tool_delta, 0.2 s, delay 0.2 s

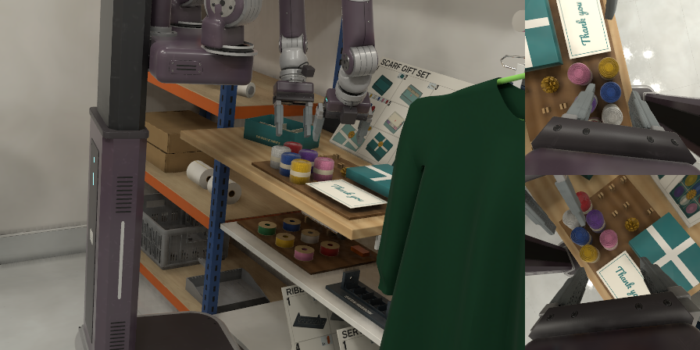R 220 420 1684, -4 87 49, 99 -1 10, 94. L 122 449 1796, 8 89 -45, -98 1 -17, 61. Base. Camera 568, 3 30 95, 99 -10 0

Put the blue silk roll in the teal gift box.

R500500500500500500500 L502500510502501496500 B500500500
